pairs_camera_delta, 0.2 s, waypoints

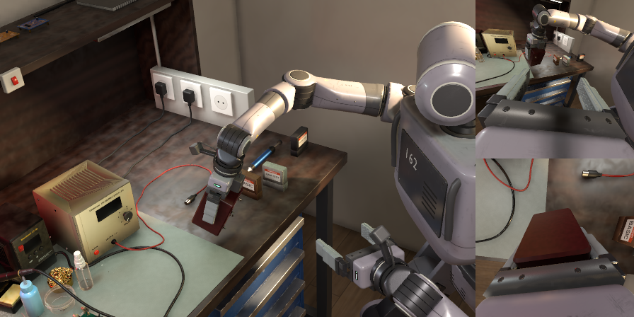R -52 115 1483, -21 75 63, 34 -55 76, 85. L 207 158 1178, -43 -34 84, 90 -26 35, 94. Camera 1001, -8 -83 -55

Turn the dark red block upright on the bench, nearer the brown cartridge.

R: position x=+14 y=-1 z=+8 rotation rx=-3.1 ry=+4.9 rz=-7.0 grip=-19 | L: position x=+0 y=+0 z=+0
